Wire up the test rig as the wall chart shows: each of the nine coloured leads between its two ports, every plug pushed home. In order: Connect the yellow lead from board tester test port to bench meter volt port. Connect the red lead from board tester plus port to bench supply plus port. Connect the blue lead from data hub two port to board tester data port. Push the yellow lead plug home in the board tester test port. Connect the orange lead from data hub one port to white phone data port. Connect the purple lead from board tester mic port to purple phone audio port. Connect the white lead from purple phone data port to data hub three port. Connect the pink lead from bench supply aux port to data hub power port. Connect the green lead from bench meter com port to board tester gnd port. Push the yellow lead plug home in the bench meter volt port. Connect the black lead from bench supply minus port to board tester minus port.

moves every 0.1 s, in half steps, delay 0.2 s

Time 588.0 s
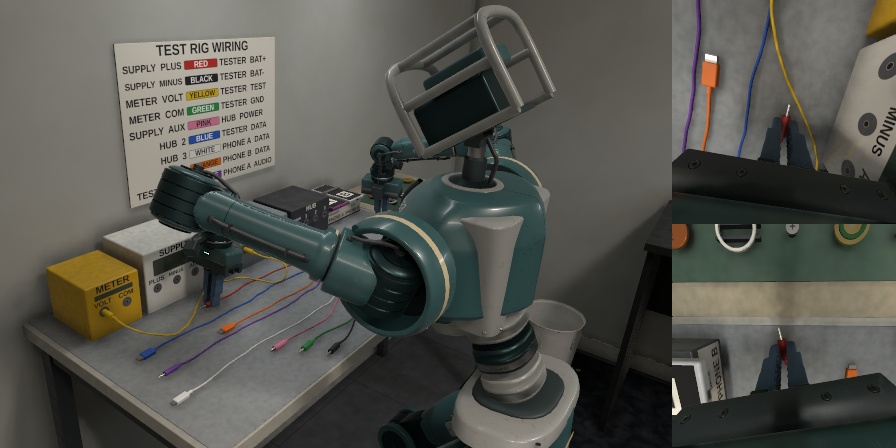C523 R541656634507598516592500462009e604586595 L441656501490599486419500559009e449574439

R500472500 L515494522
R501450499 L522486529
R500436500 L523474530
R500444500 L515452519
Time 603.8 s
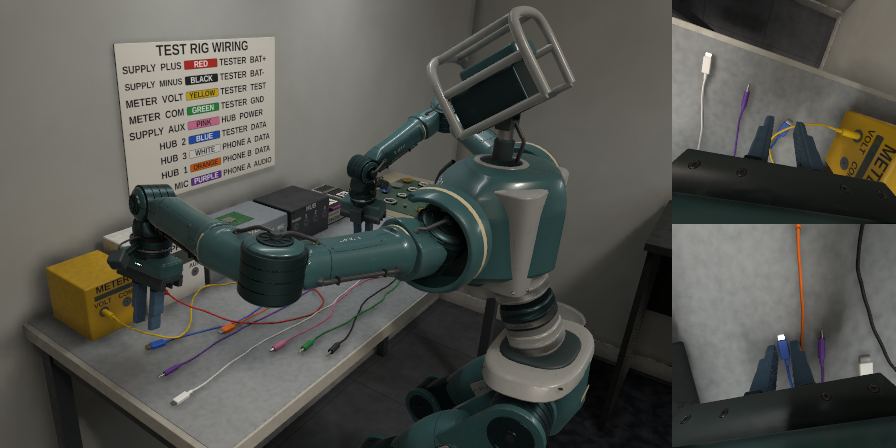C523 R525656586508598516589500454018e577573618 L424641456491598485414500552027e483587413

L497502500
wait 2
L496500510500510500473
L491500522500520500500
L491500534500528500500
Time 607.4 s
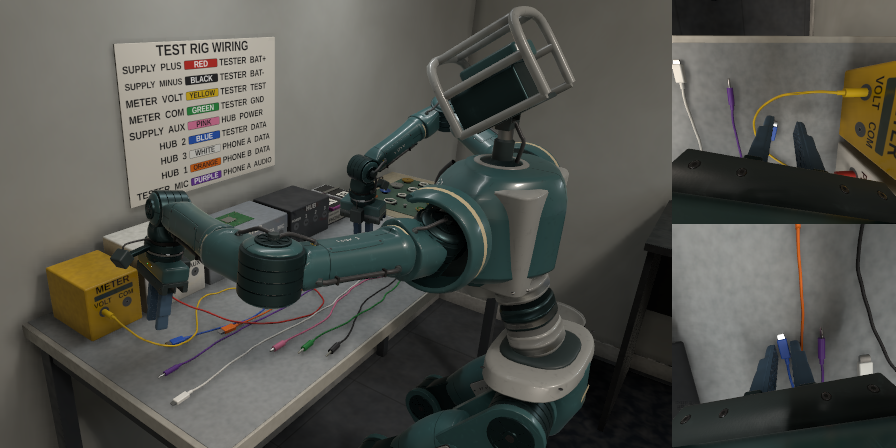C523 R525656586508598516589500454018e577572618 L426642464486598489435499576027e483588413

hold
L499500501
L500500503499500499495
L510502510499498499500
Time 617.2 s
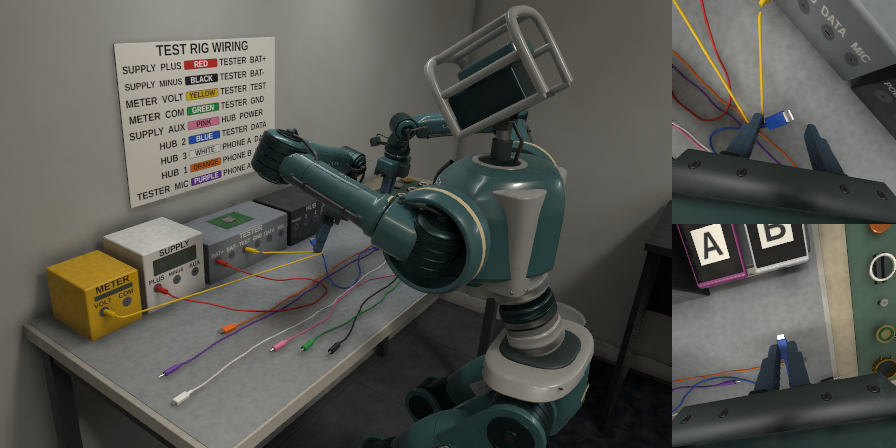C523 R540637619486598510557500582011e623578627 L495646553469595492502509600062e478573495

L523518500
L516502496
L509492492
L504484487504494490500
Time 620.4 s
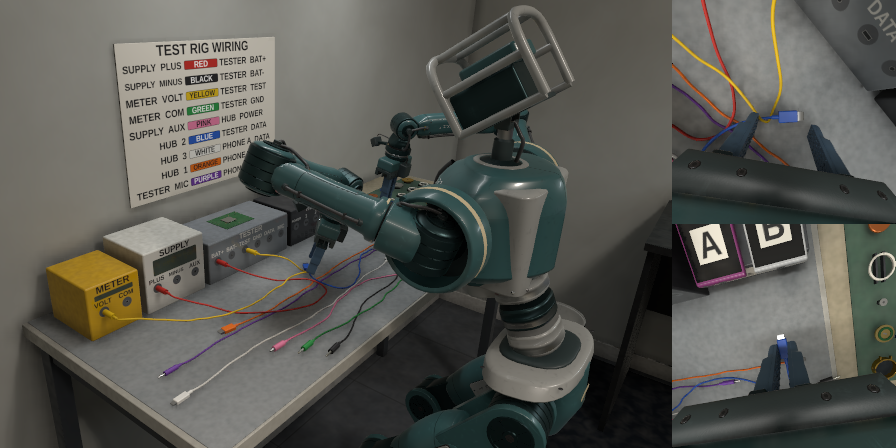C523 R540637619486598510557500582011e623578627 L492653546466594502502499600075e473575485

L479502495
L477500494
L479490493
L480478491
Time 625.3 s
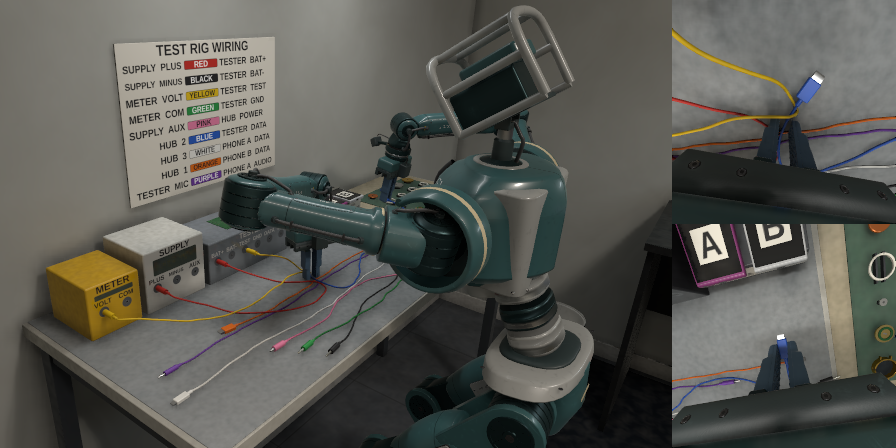C523 R540637619486598510557500582011e623578627 L492655534501600498582501557010e467584466

hold
hold
hold
hold
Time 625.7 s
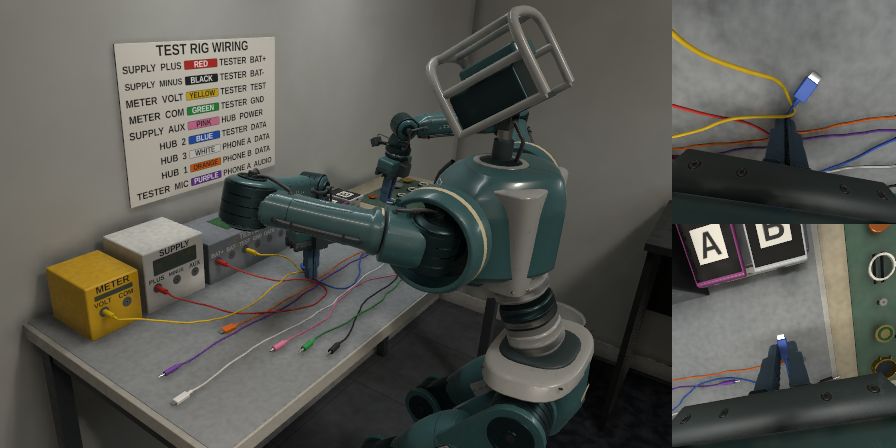C523 R540637619486598510557500582011e623578627 L492655534501600498582501557003e467584466

hold
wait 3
L500498500508498506500
L500496500517498512500
L500494497524498516500
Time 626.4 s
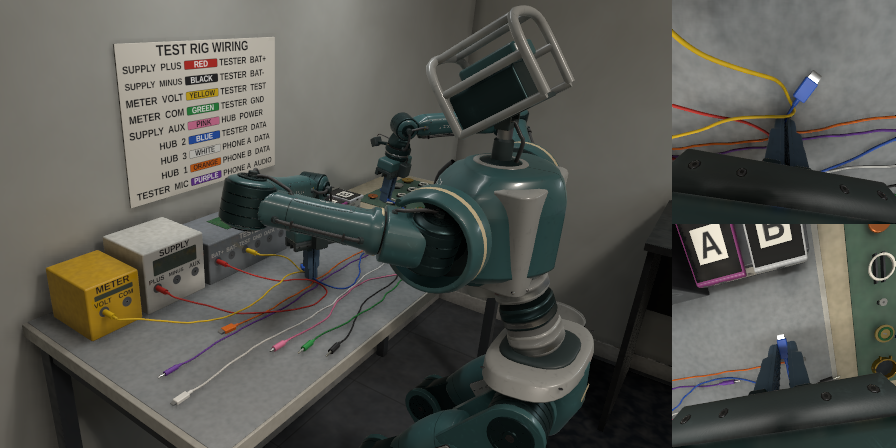C523 R540637619486598510557500582011e623578627 L492655534498600502582501557003e467584466

L497492497527496519500e501488463
L497492494528492520500
L496492493527488519500
L492494486518480513500
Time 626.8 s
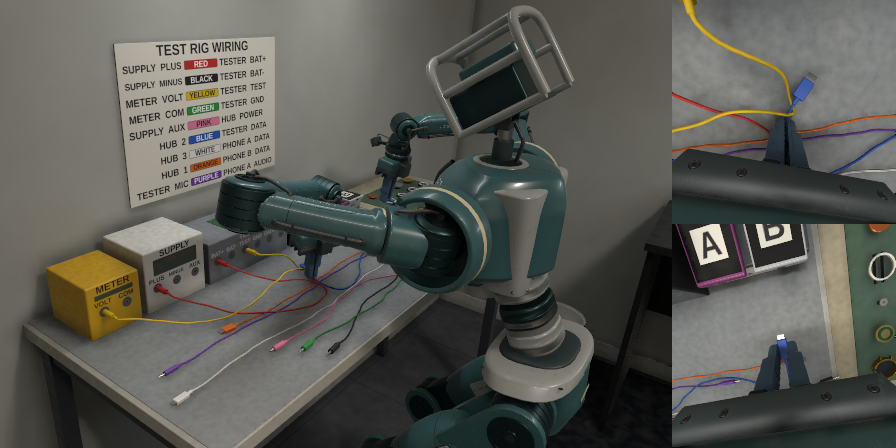C523 R540637619486598510557500582011e623578627 L492654534485597519580501560003e467582458

L488496481508470509500
L486498477503464506500
L486498477503464503500
L488500479503470503500
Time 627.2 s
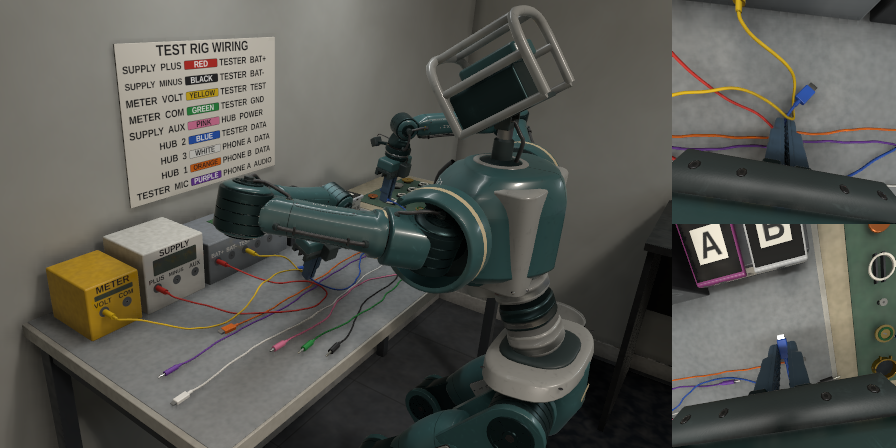C523 R540637619486598510557500582011e623578627 L490653530473593523566501575003e467583455

L490500484500476503500
L495500491
L499500499500496500500
hold
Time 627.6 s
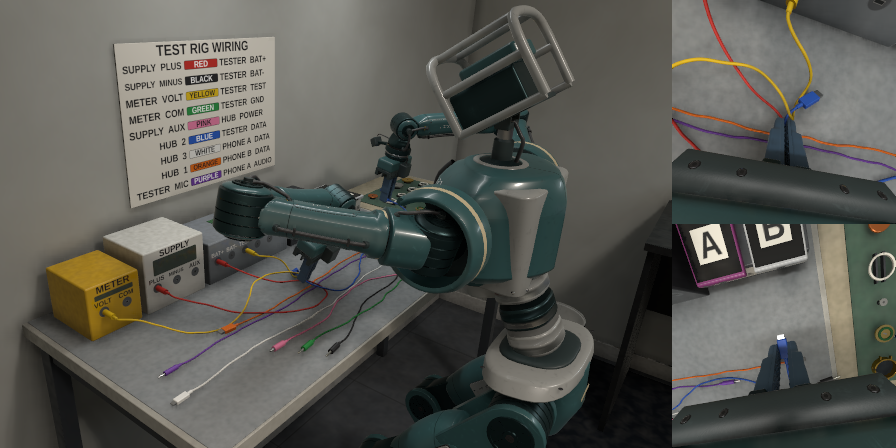C523 R540637619486598510557500582011e623578627 L488653527468593519552501585003e467583454

hold
hold
hold
hold
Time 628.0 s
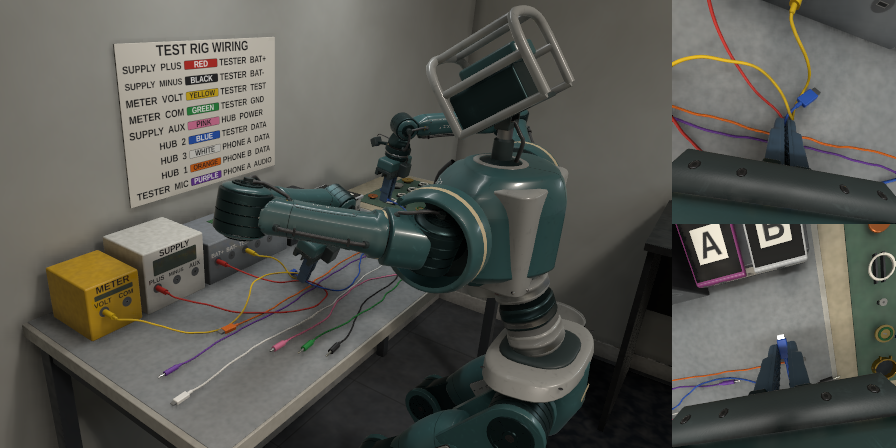C523 R540637619486598510557500582011e623578627 L488653527468593519552500585003e467583454

L500502497496506493500
L497504494490510487500
L496504493486514483500
L496504490485518478500
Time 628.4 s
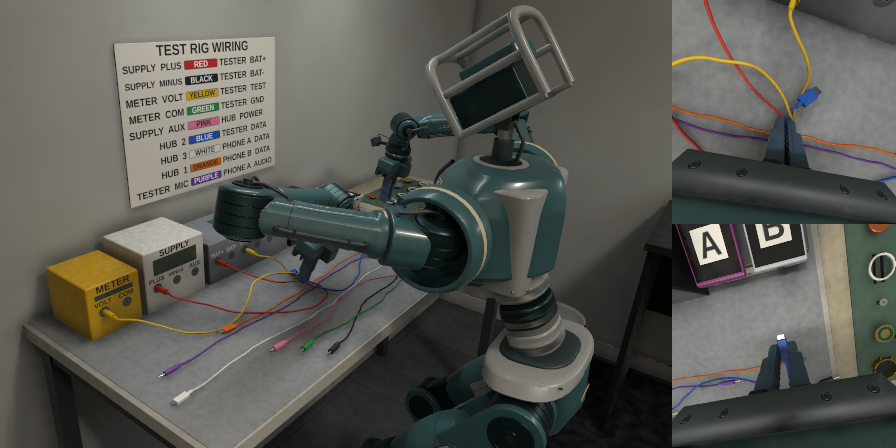C523 R540637619486598510557500582011e623578627 L487653526473595517555501583003e467583453

L496504487485522478500
L496502482483522480500
L495500480481522483500e501494499
L493500479481524483500
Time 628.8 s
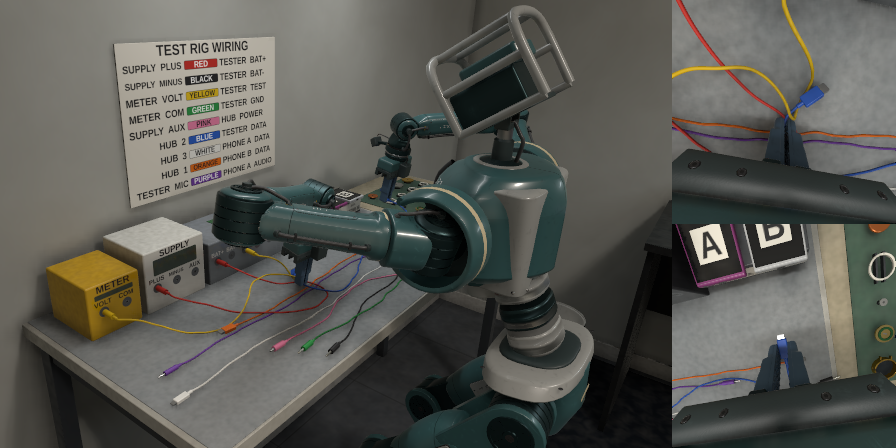C523 R540637619486598510557500582011e623578627 L487654523490599508567501574003e468584449

L493500479482526484500
L495498477482524484500
L495498480485520487500
L496500484487516490500
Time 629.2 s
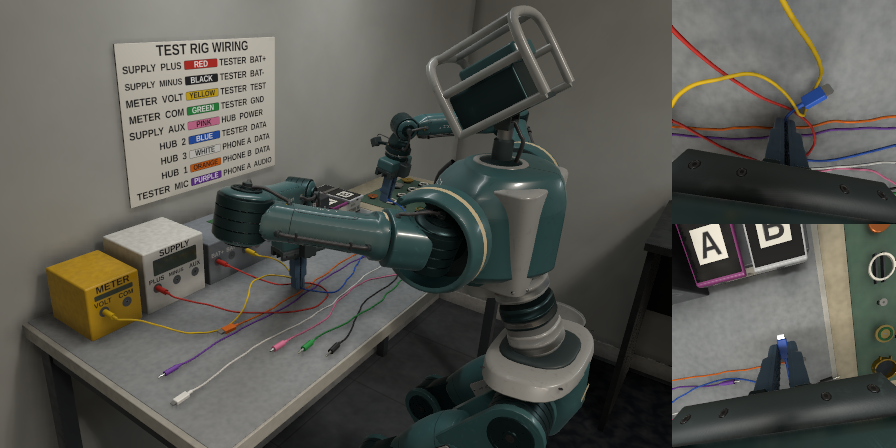C523 R540637619486598510557500582011e623578627 L485653518505600493581500559003e468584450

L497500491492510494500
hold
hold
hold
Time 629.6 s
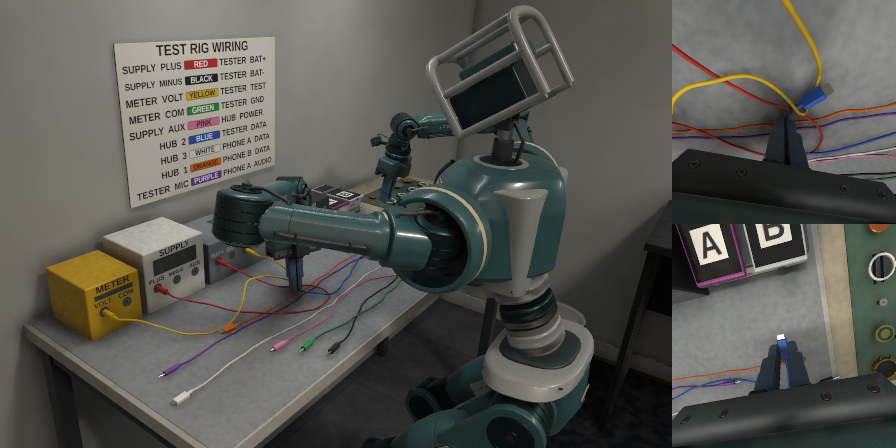C523 R540637619486598510557500582011e623578627 L485653516508599488584500554002e467584451

L500496489497508500500
L500492477496516499500
L502490470494518497500
L503490466494518497500
L505492465496516499500
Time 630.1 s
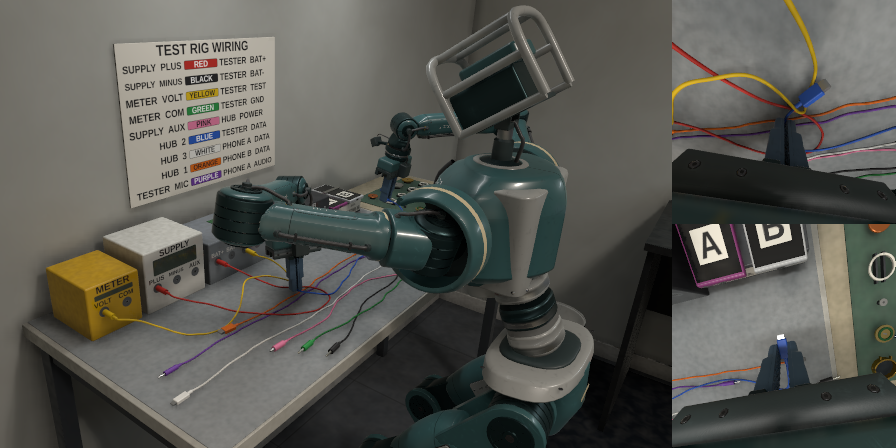C523 R540637619486598510557500582011e623578627 L485652513507599485588500547002e468584448

L505494465496514499500
L505494468496514499500
L503494472496512499500
L503496483499508499500
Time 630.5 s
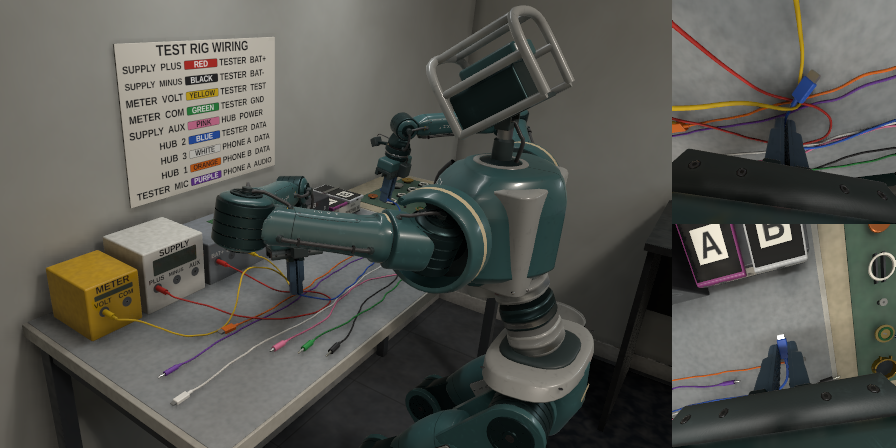C523 R540637619486598510557500582011e623578627 L486651506507598481593500537002e469584443

hold
hold
hold
hold
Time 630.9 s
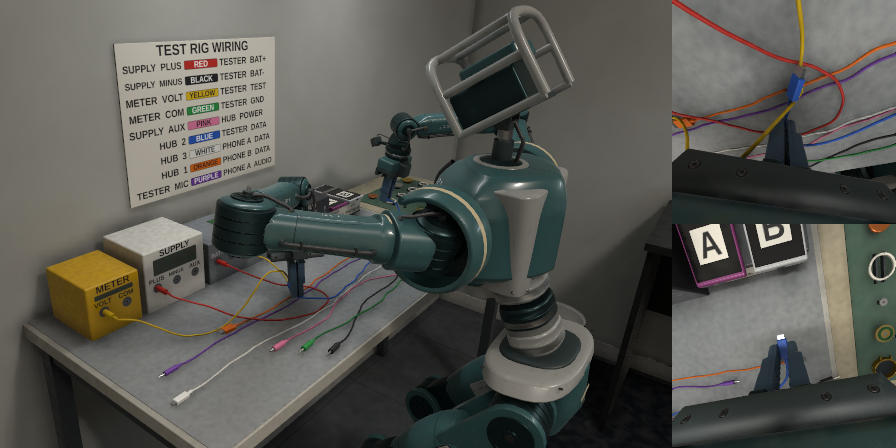C523 R540637619486598510557500582011e623578627 L486650503507598480595500532002e469584441

hold
hold
hold
hold
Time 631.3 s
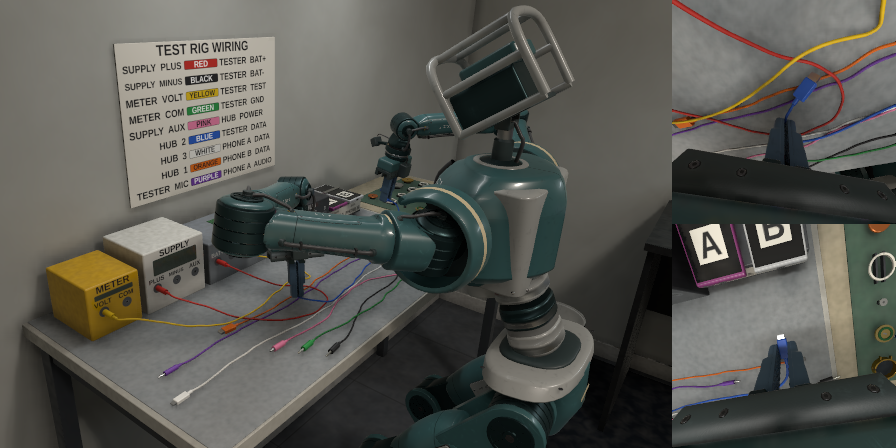C523 R540637619486598510557500582011e623578627 L486650503507598480595500532002e469584441

hold
L500484503507496504500
L501466507514490506500e510482476
L505444514522484509500
L509432524528478512500
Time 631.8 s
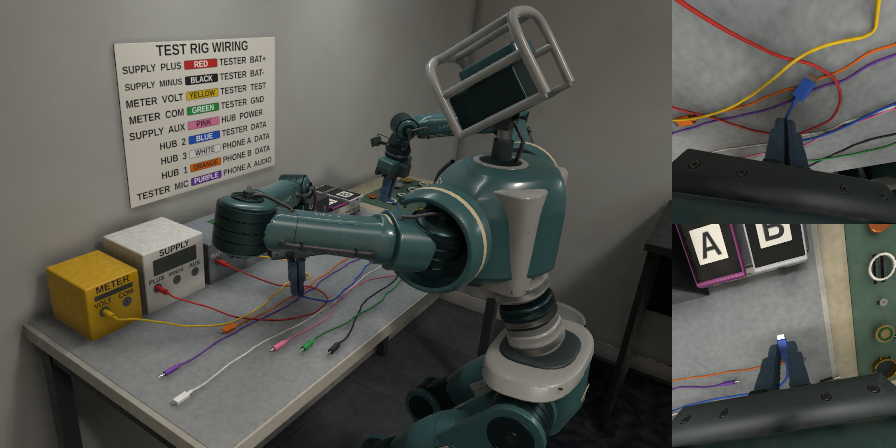C523 R540637619486598510557500582011e623578627 L487645504504599487593501537002e470582438

L516444546524470513500
L521466568518464510500
L524488585511460509500e487468582
L527500591506456506500e490466602
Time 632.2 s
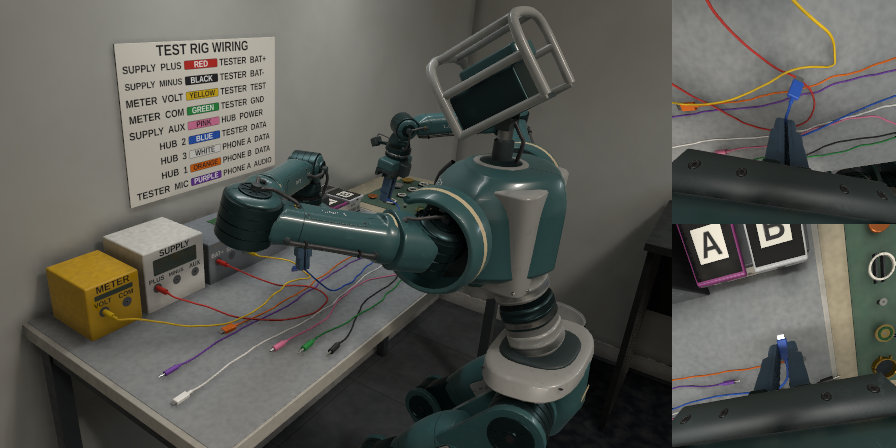C523 R540637619486598510557500582011e623578627 L490635513497600503584501555002e471577440

L528506595504456504500e495472610
L528508595506456506500e504478610
L527506594506456506500e512482608
L527506594507456504500e521486605
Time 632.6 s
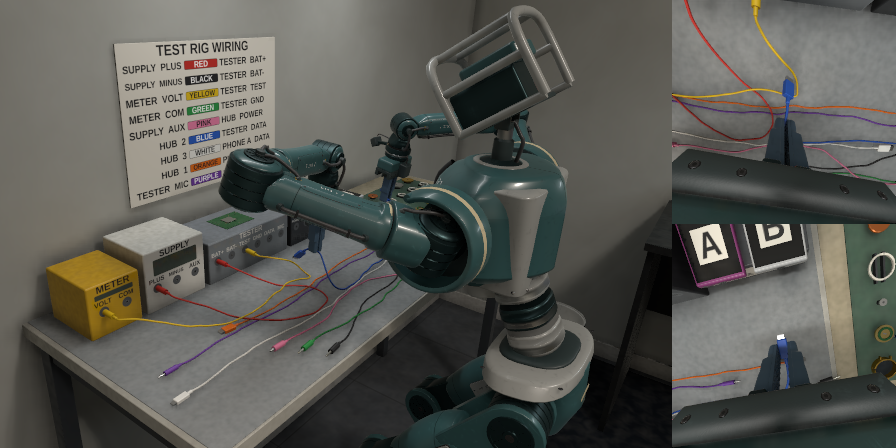C523 R540637619486598510557500582011e622578627 L495636534490599504561503579002e470570463

L528508595507456504500
L528512590506456506500
L523526570504464504500
L518542544503474503500
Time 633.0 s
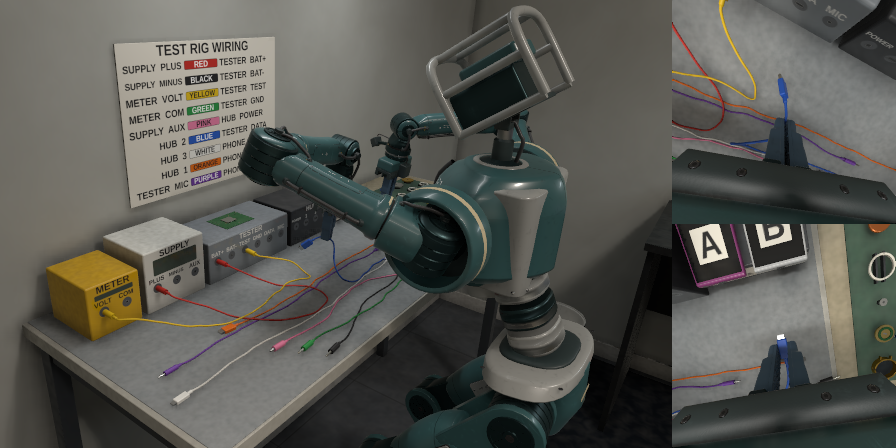C523 R540637619486598510557500582011e623578627 L501638554485599504532502595002e476568486

L511550520501482499500
L510550504501490496500
L511544497500496492500
L514536495499500490500
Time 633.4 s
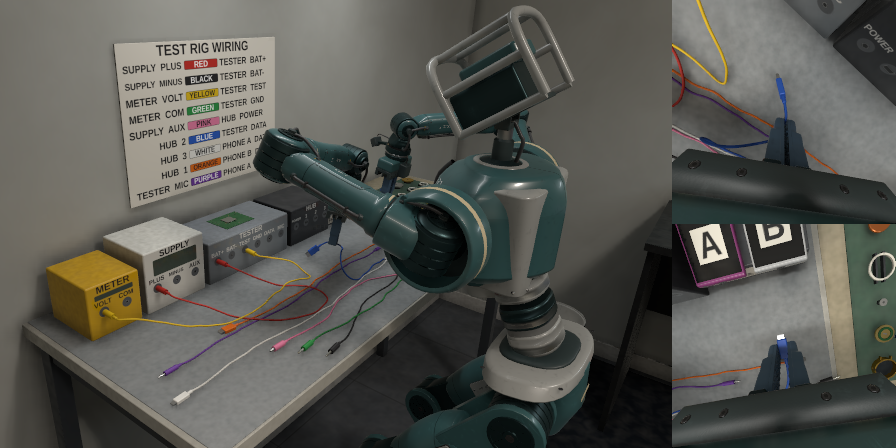C523 R540637619486598510557500582011e623578627 L504647560484599503518500598002e478573495

L513530496497500489500
L513524496499500490500
L507514499
L503504500499500499514
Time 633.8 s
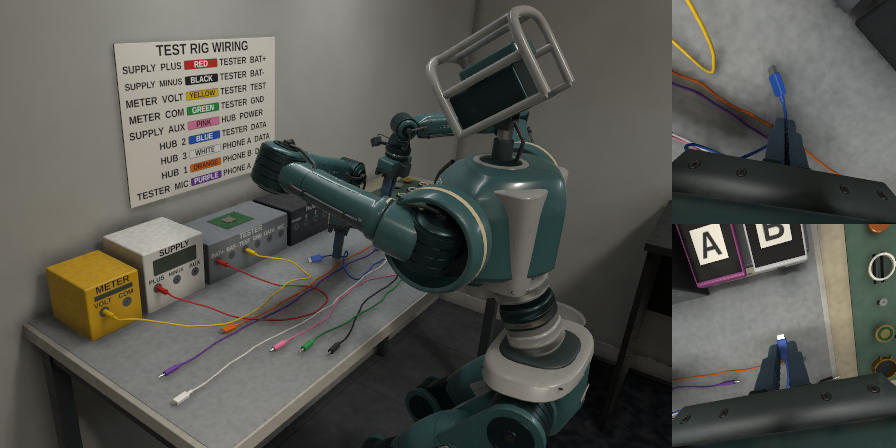C523 R540637619486598510557500582011e623578627 L507654559492600501518500598002e477578495

L500500500
hold
hold
hold
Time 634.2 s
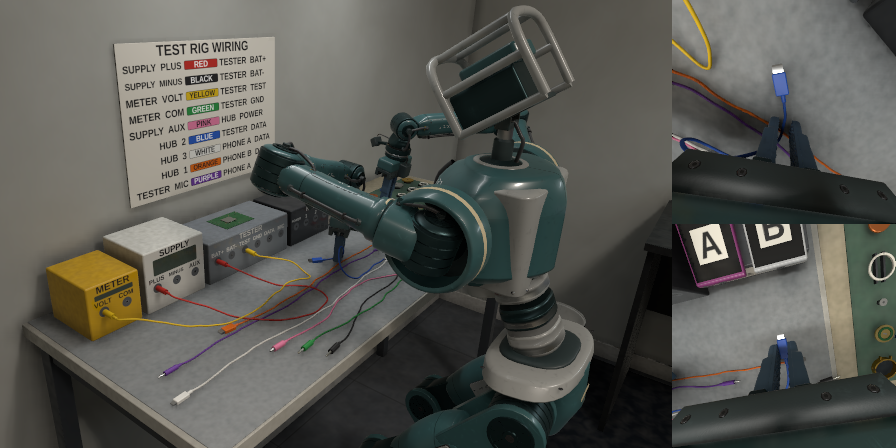C523 R540637619486598510557500582011e623578627 L507655559493600501518501598016e477579495

hold
L500498500
L500488500
L500476500500502500511
L494462503501504501500
L483452505501508504500
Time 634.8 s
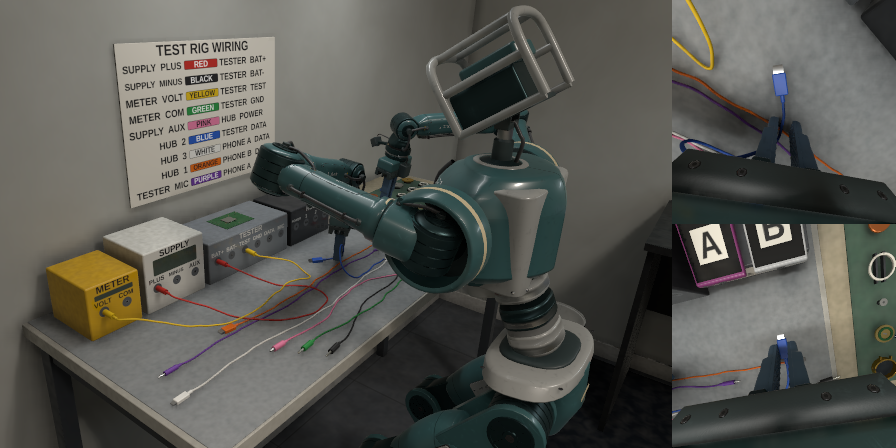C523 R540637619486598510557500582011e623578627 L508652559493600501518500598020e477578495

L463452513503520509500e503474489
L447462520504532513500e502478487
L452474519504528513500
L467484512503518509500
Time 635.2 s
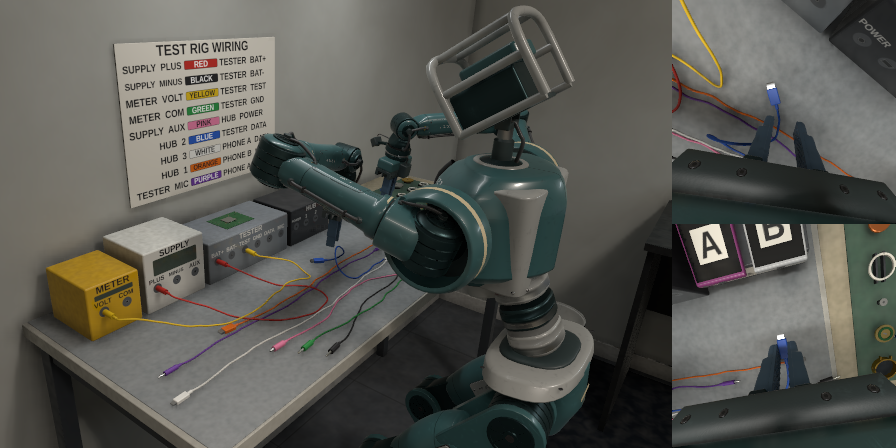C523 R540637619486598510557500582011e623578627 L500643562487599504532500595027e477573492

L483492505501510504500
hold
hold
hold
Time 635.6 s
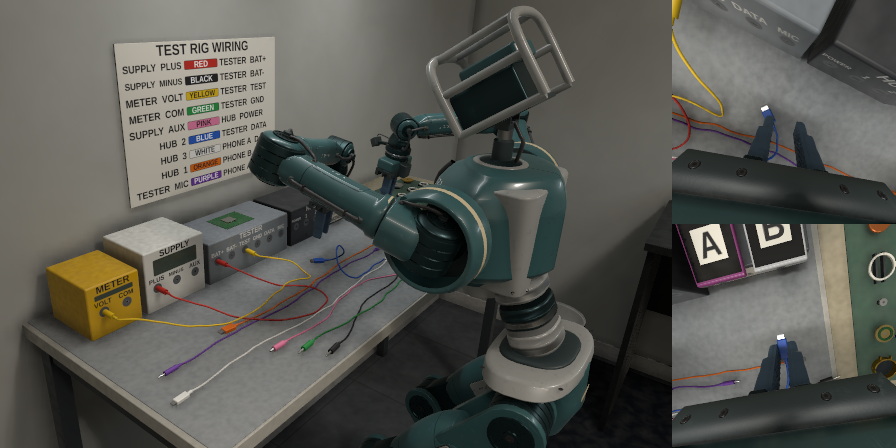C523 R540637619486598510557500582011e623578627 L496641563484598507541500591027e477572491

L501508496500490500500
L502514493500478500500
L502518490500468500500
L500520489500464500500
L499522487500462500500
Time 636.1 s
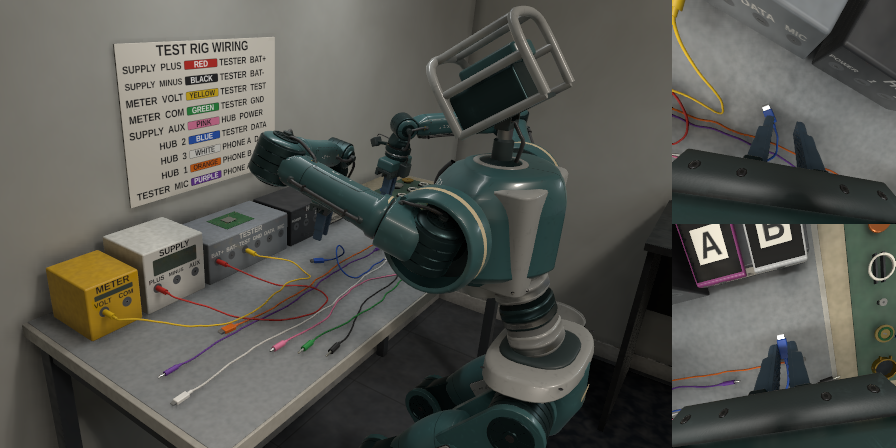C523 R540637619486598510557500582011e623578627 L496642562483598505530500595027e477572492

L500522486500462500500
L500522486500462500500
L502522487500464500500
L500528489500468500500
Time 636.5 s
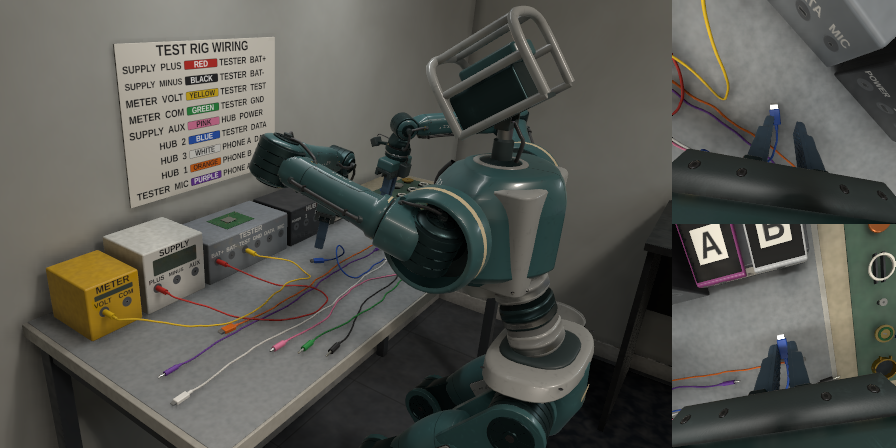C523 R540637619486598510557500582011e623578627 L496647559482598500502500600027e477574493

L502534490500472500500
L500534494500484500500
L500530500
L500518500
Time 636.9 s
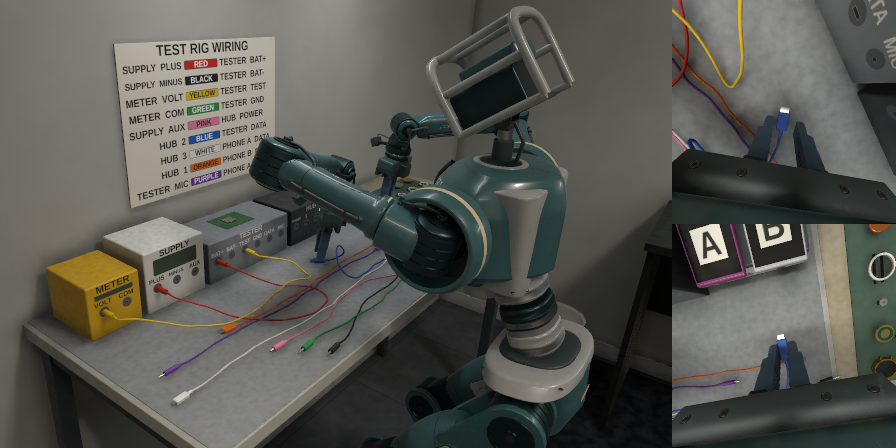C523 R540637619486598510557500582011e623578627 L496654557482598496479500598027e477577494

hold
hold
L500504500500500497473
L500502500
hold
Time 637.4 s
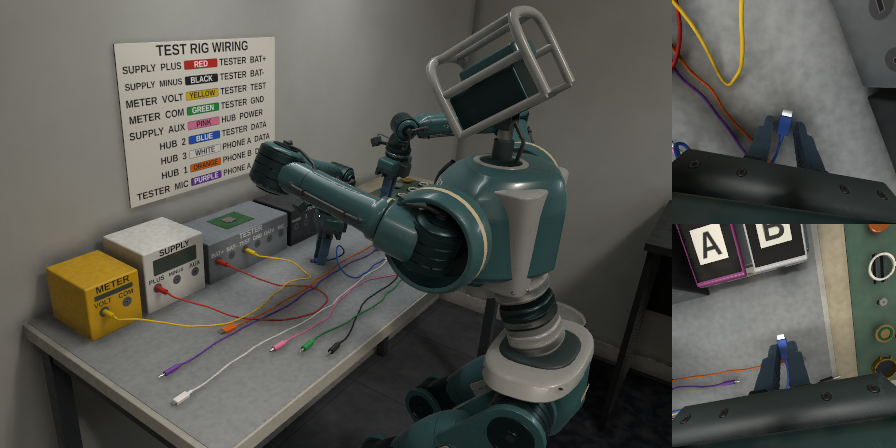C523 R540637619485598510557500582011e623578627 L496656557482598496479500598027e477578494

L499502501501500501500
hold
L499500501e504492504
L499488501
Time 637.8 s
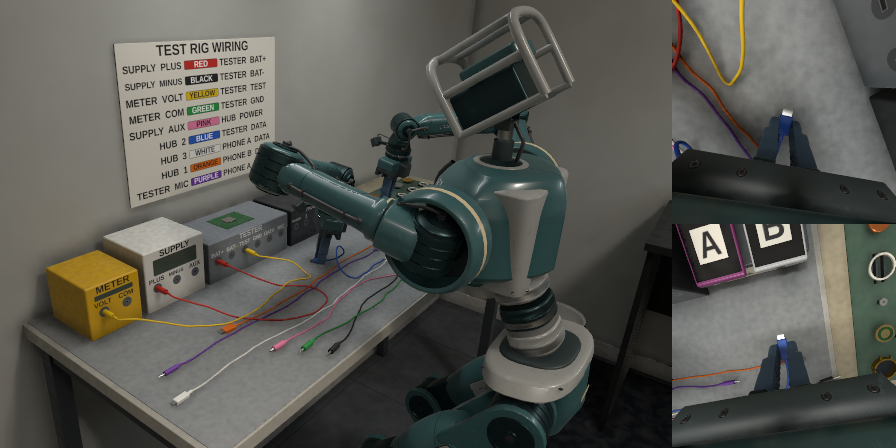C523 R540637619486598510557500582011e623578627 L496656557483598496479500598015e476578494

L500472500
L501450499
L500436500
L500444500
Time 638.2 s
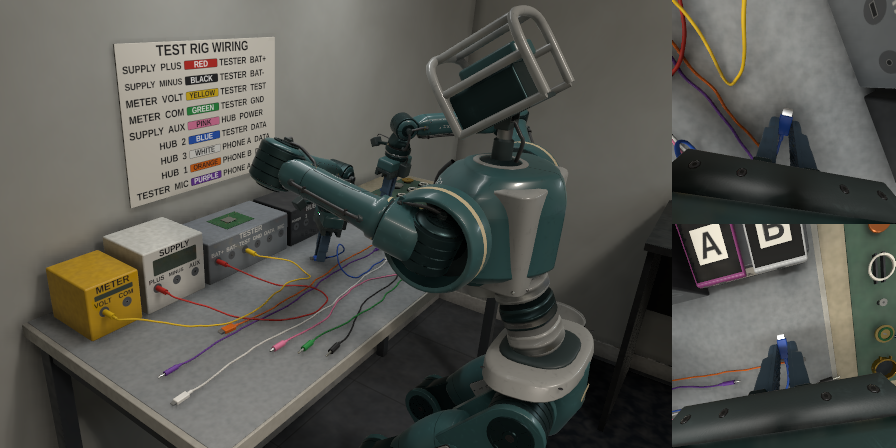C523 R540637619486598510557500582011e623578627 L496652557483598497479500598015e477574493

L500462500
L500482500
hold
hold
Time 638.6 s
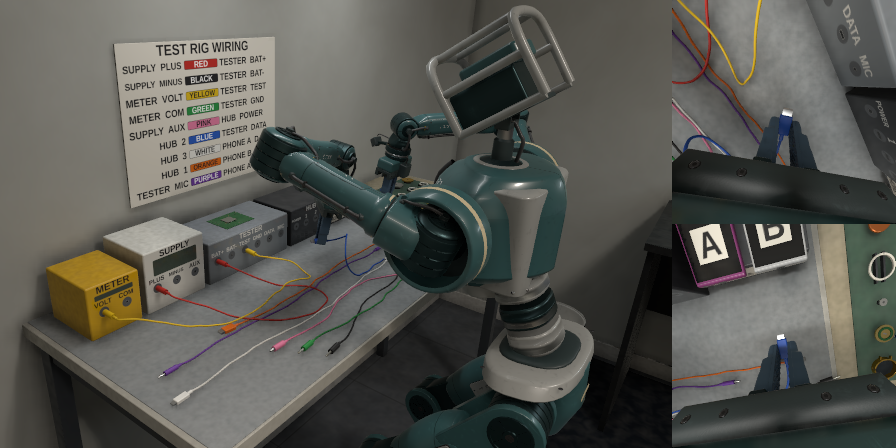C523 R540637619486598510557500582011e623578627 L496641557483598497479500598015e478570491

hold
R501500501 L504500513500510500500
R503502503 L508496528500522500500
L513494548500536500500
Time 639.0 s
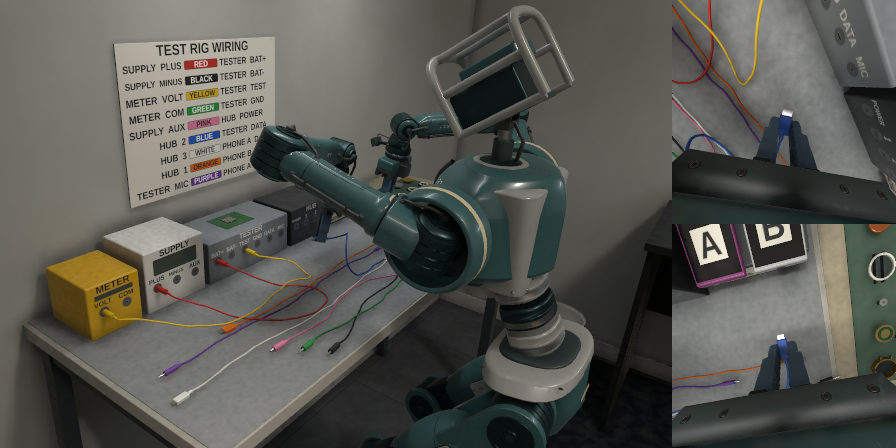C523 R540637619486598510557500582011e623578627 L496641558483598497481500598015e478570492

L519492563500548500500
L523490573501556501500
L523490575501558501500
L523490575501558501500
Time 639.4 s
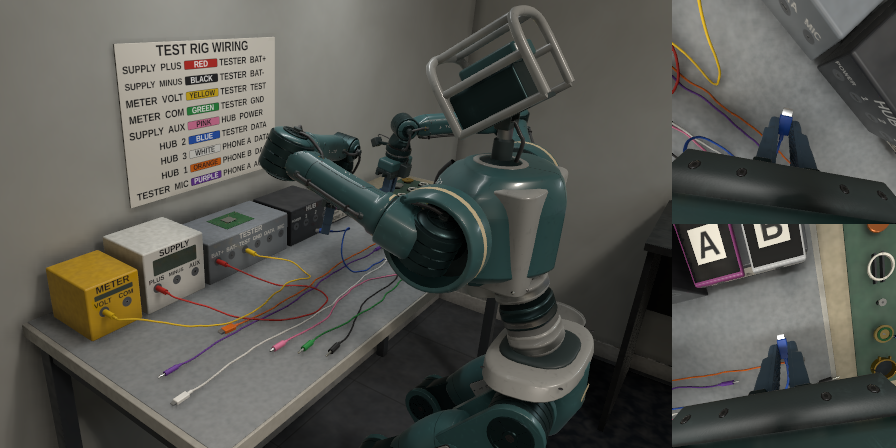C523 R541637620486598510557500582011e623578627 L500639571483598502515500599015e482572501

L520494573501556501500
L509508564501546501500
L495524552501532501500
L487530535501516501500
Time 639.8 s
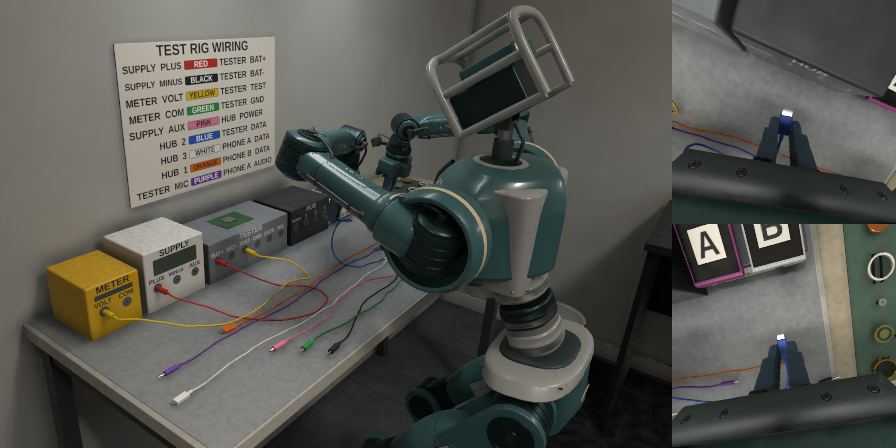C523 R541637620486598510557500582011e623578627 L504639586485598509552500585015e488576510

L487526518
L490514507
L496504501500500500500
hold
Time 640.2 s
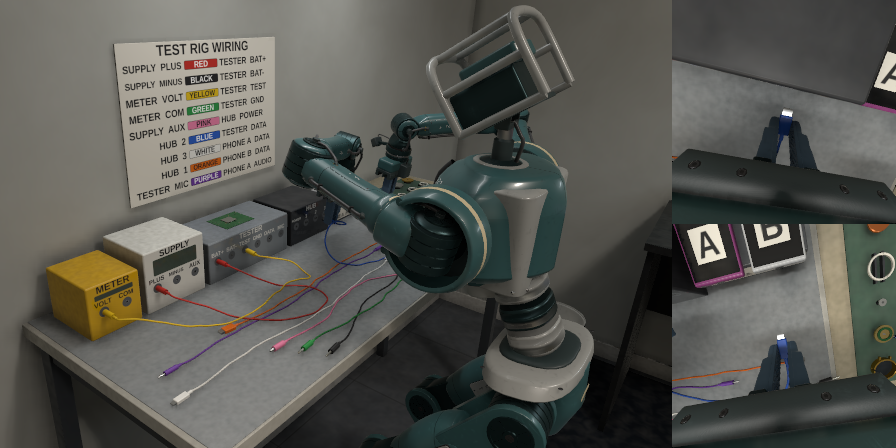C523 R541637620486598510557500582011e623578627 L501644591485598511558500581015e490580514

hold
hold
hold
R499500499
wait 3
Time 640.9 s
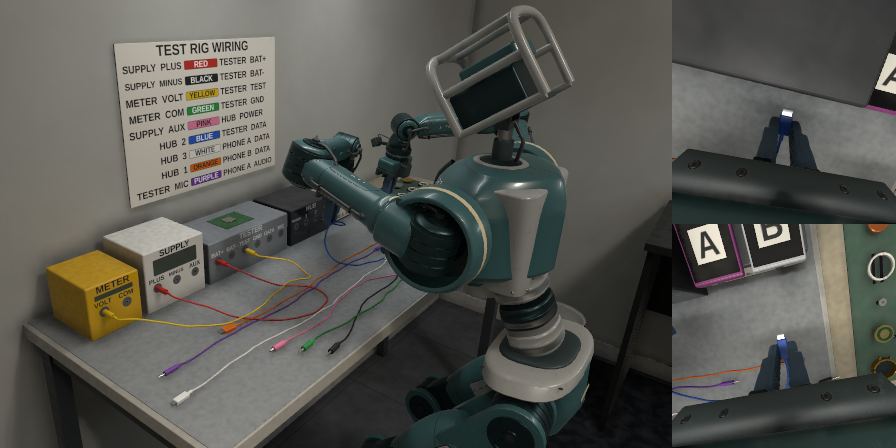C523 R541637620486598510557500582011e623578627 L501644591485598510558500581015e490580514

L489500505
L477502511
L479502512
L486500511
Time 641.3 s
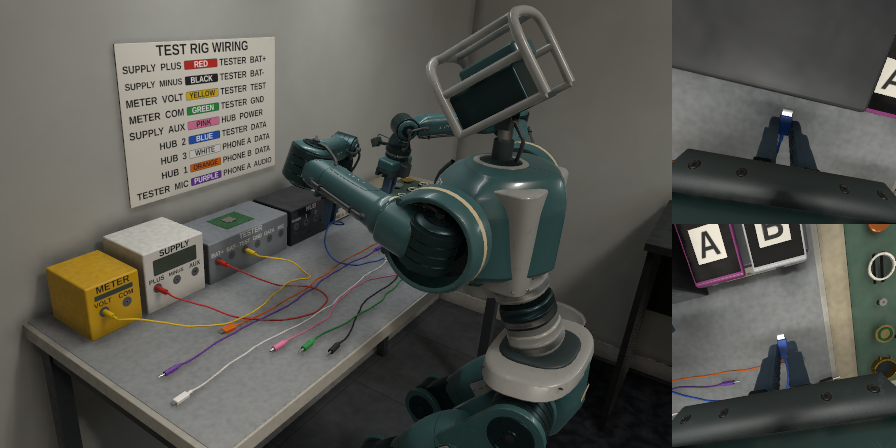C523 R541637619486598510557500582011e623578627 L499644592485598510558500581015e490581514

L490498507
L493500504
L491500505
L489500508
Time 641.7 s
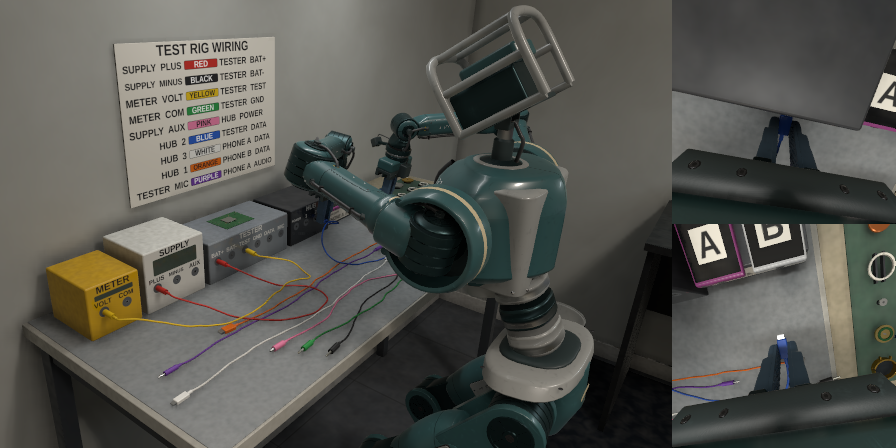C523 R541637619486598510557500582011e623578627 L496644594485598510558500581015e491582515

L489500508
hold
hold
L487500507
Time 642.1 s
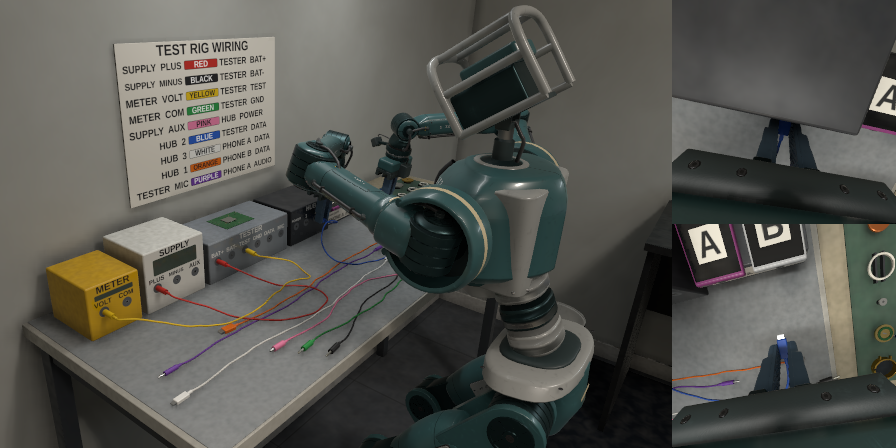C523 R541637619485598510557500582011e623578627 L496644594486599509558501581015e491583516

L483500511
L480500514
L481502512
L483502511
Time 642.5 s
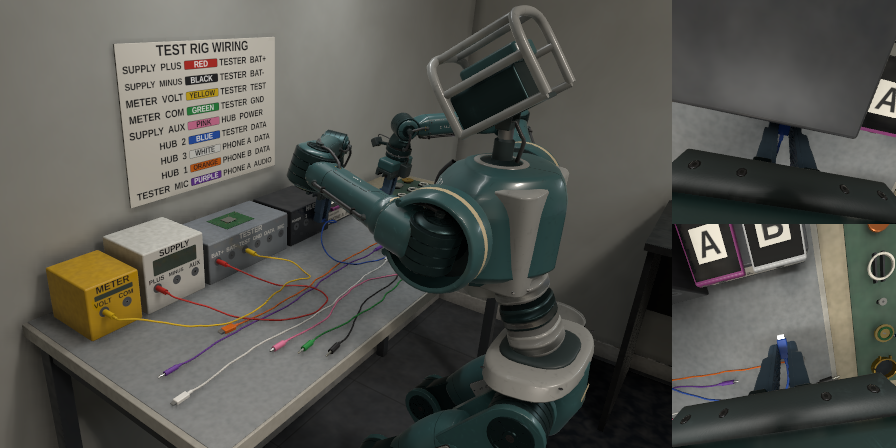C523 R541637619485598510557500582011e623578627 L495644595486599509559501581015e492583516

L484502510
L491502503
L499502499
L500502497
